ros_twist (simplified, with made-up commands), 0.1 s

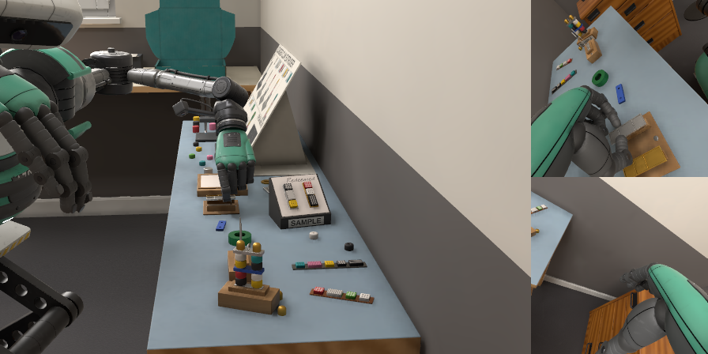R 374 -357 1055, 0 0 -100, 100 0 0, 96, tips 15 -12 123, 21 106 124, 4 106 125, -13 107 122, -28 104 102. L 414 291 825, 0 0 -100, -27 96 0, 5, tips 18 -32 106, 18 -60 108, 6 -44 66, -10 -41 58, -21 -40 53. Base. Camera 706 -895 1249, -17 94 -30, 98 18 0

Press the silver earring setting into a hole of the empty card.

right_twist: {linear: {x: 0.000, y: 0.000, z: 0.000}, angular: {x: 0.00, y: 0.00, z: 0.00}}
right_gripper: {position: 0.096}
right_thumb: {thumb_x: 0.000, thumb_y: 0.000, thumb_z: 0.000}
right_index: {index_x: 0.000, index_y: 0.000, index_z: 0.000}
right_middle: {middle_x: 0.000, middle_y: 0.000, middle_z: 0.000}
right_ring: {ring_x: 0.000, ring_y: 0.000, ring_z: 0.000}
right_little: {little_x: 0.000, little_y: 0.000, little_z: 0.000}
left_twist: {linear: {x: -0.048, y: 0.182, z: 0.028}, angular: {x: 0.00, y: 0.00, z: 0.00}}
left_gripper: {position: 0.000}
left_thumb: {thumb_x: 0.000, thumb_y: 0.000, thumb_z: 0.000}
left_index: {index_x: 0.000, index_y: 0.000, index_z: 0.000}
left_middle: {middle_x: 0.000, middle_y: 0.000, middle_z: 0.000}
left_ring: {ring_x: 0.000, ring_y: 0.000, ring_z: 0.000}
left_little: {little_x: -0.001, little_y: -0.001, little_z: -0.011}
cmd_vel: {linear: {x: 0.000, y: 0.000}, angular: {z: 0.00}}
